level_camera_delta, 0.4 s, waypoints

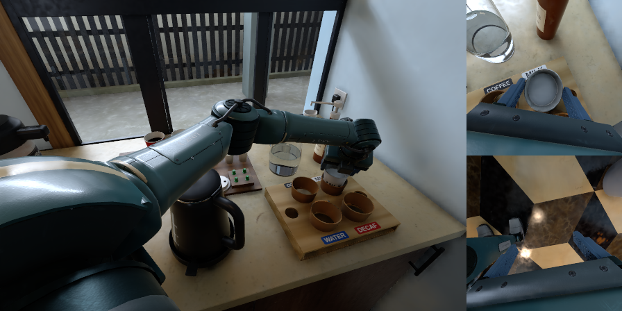R 302 933 -293, 1 100 -1, 73 -1 -68, 110. L 321 438 519, 16 87 48, 95 0 -32, 74. Base. Head 44 37. Camera 1421, 0 60 80, 100 0 0

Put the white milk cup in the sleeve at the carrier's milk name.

R500500500 L500524500500500500498 B500500500 E497500
